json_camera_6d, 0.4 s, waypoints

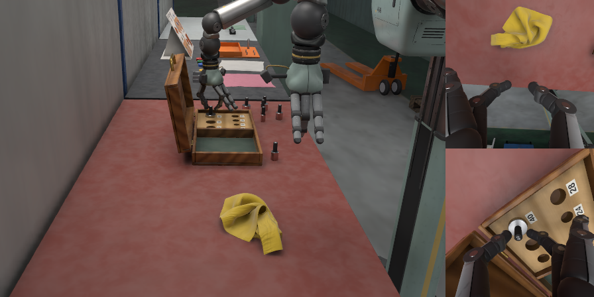R -43 -163 1738, 2 93 37, 88 16 -45, 24, tips 0 -23 145, 23 91 139, 0 19 147, -23 96 135. L 172 -50 1018, -2 92 40, -2 -40 92, 28, tips 0 24 145, 23 -101 131, 0 -22 147, -23 -101 131. Base. Camera 611, 2 -92 -40
{"right": {"position": [-0.043, -0.163, 1.738], "rotation": [0.477, -0.334, 0.813, 0.879, 0.164, -0.448], "gripper": 0.024, "thumb": [0.000, -0.023, 0.145], "index": [0.023, 0.091, 0.139], "middle": [0.000, 0.019, 0.147], "ring": [-0.023, 0.096, 0.135]}, "left": {"position": [0.172, -0.050, 1.018], "rotation": [-0.999, -0.009, -0.031, -0.025, -0.396, 0.918], "gripper": 0.028, "thumb": [0.000, 0.024, 0.145], "index": [0.023, -0.101, 0.131], "middle": [0.000, -0.022, 0.147], "ring": [-0.023, -0.101, 0.131]}, "base": [0.000, 0.000, 0.000]}

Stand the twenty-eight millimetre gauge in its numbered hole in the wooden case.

{"right": {"position": [-0.042, -0.180, 1.731], "rotation": [0.481, -0.334, 0.811, 0.877, 0.165, -0.452], "gripper": 0.024, "thumb": [0.000, -0.022, 0.145], "index": [0.023, 0.102, 0.129], "middle": [0.000, 0.021, 0.147], "ring": [-0.023, 0.102, 0.130]}, "left": {"position": [0.172, -0.050, 1.019], "rotation": [-0.999, -0.010, -0.031, -0.025, -0.395, 0.919], "gripper": 0.028, "thumb": [0.000, 0.023, 0.145], "index": [0.023, -0.103, 0.129], "middle": [0.000, -0.022, 0.147], "ring": [-0.023, -0.103, 0.129]}, "base": [0.000, 0.000, 0.000]}
